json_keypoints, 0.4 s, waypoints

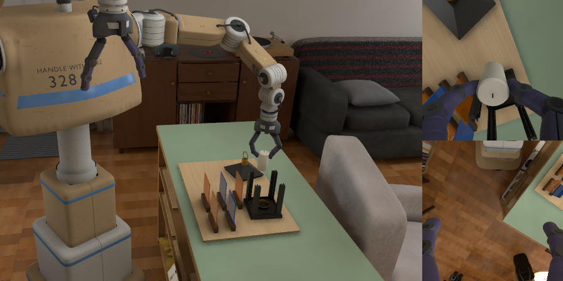R 343 -51 607, 0 -1 -100, 0 100 -1, 126, tips 0 -74 146, 0 74 147. L 313 583 179, 1 0 -100, 80 60 1, 30, tips 0 24 145, 0 -23 145. Base. Camera 1147 -553 939, -62 64 -46, 69 72 6
{"right": {"points": [343.4, -50.8, 727.3, 342.9, -124.5, 607.7, 342.9, 21.6, 606.9], "thumb": [0.0, -74.4, 146.1], "index": [0.0, 73.6, 146.7]}, "left": {"points": [312.6, 582.4, 299.2, 333.3, 598.2, 179.4, 293.2, 567.7, 179.0], "thumb": [0.0, 23.9, 144.6], "index": [0.0, -23.1, 145.2]}, "base": [0.0, 0.0, 0.000]}

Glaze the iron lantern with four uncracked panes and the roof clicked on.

{"right": {"points": [344.0, -51.2, 727.0, 343.6, -124.8, 607.4, 343.6, 21.3, 606.7]}, "left": {"points": [364.4, 534.8, 338.8, 375.6, 549.4, 218.9, 352.9, 521.7, 218.8], "thumb": [0.0, -6.9, 129.4], "index": [0.0, 20.9, 120.2]}, "base": [0.2, 0.1, 0.000]}
